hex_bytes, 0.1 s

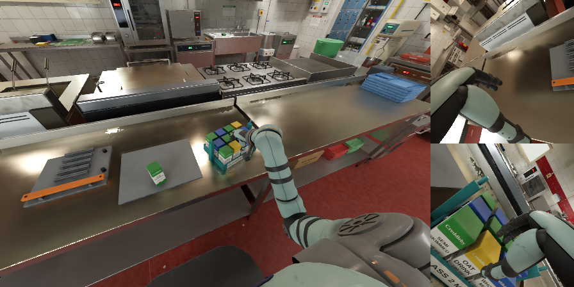R 109 447 450, 0 95 30, -57 -25 78, 50, tips 11 6 105, 19 69 107, 2 69 108. L -612 233 90, 0 100 0, 88 0 -47, 81, tips 13 10 103, 18 -89 104, 3 -90 105. Base. Head -22 41. Camera 568, 2 71 71, 100 -3 0

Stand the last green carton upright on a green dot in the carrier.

8008008008008008007708008157F3800800800800800800800800800800800800000800800800800800800800800800800800800800800
